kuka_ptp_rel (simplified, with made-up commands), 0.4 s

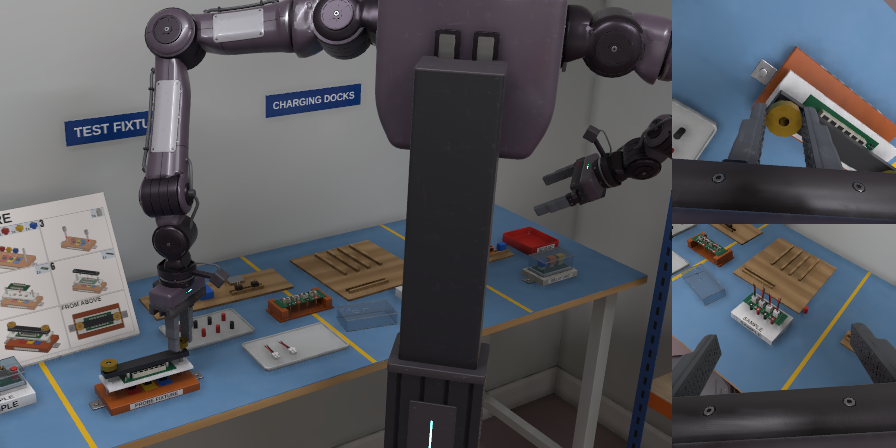R joints 1 82 -43 120 -20 21 -158, 347 -154 280, 21 83 -52, 97 -10 22, 110. L joints -29 85 -93 95 33 -9 161, -105 477 88, 0 0 -100, -97 23 0, 29. Torso joints 930. Base. Camera -1461 -111 922, 90 20 -38, 23 -97 2

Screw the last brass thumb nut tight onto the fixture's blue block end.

L: PTP_REL {A1 0.09, A2 -0.17, A3 -0.02, A4 -0.32, A5 -0.06, A6 0.14, A7 -2.91}
L: GRIP(18.8)
